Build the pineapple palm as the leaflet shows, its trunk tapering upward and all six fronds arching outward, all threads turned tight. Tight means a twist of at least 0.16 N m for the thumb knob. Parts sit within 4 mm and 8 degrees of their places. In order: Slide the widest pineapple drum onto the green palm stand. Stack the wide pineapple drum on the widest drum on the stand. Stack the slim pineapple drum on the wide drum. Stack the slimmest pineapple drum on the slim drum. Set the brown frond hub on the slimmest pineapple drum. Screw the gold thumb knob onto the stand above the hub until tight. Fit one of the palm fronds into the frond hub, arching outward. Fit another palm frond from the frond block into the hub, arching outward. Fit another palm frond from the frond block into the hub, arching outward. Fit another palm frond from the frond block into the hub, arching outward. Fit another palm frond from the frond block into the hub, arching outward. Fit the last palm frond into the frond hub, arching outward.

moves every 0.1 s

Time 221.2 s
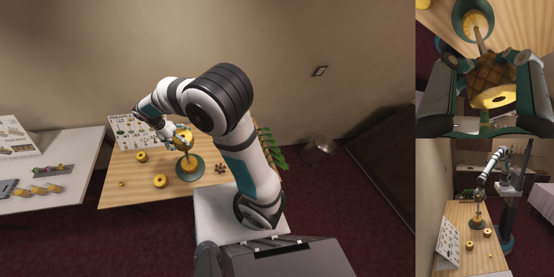C556 R456657351534594504593466513120t500467646i543485646m551570647r450567648l461486646e502540298

R501520499
R501520499
R501521498
R501521498
R502521499
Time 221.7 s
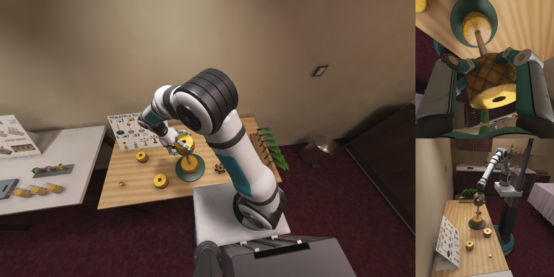C556 R456670351534594504593466513120t500467646i543485646m552570647r451568648l461486646e497544301

R501526499
R501532499
R502536499
R502536499
R502537499
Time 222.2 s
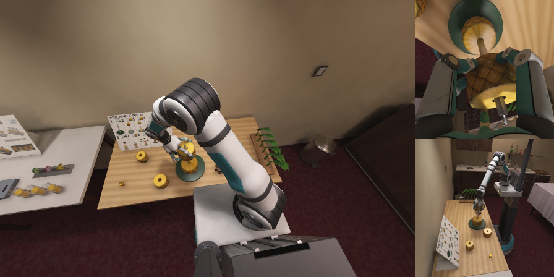C556 R456689351534594504593466512120t500467647i543485646m552570647r451567648l461486646e489553308

R502538499
R502538499
R502537499
R501536499
R502534499
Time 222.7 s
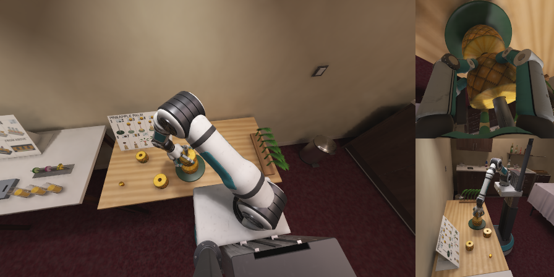C556 R457711351534594504593466513119t500467646i543485646m552570647r451567648l461486646e481567314

R502526499
R502518499
R502512499
R502509499
R502504499t500513495i477512493m487485505r515479504
